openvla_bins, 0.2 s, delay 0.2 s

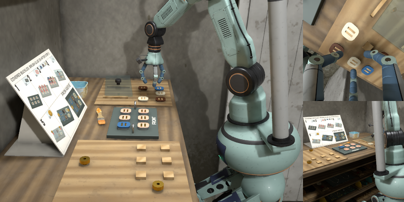R 7 -92 1507, -4 93 36, -16 -36 92, 59, tips 0 -37 146, 32 19 146, -33 19 146. Base. Camera 539, 3 -93 -36

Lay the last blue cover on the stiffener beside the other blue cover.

138 120 160 129 117 123 106 128 128 128 128 128 128 128 128 128 128 128 128
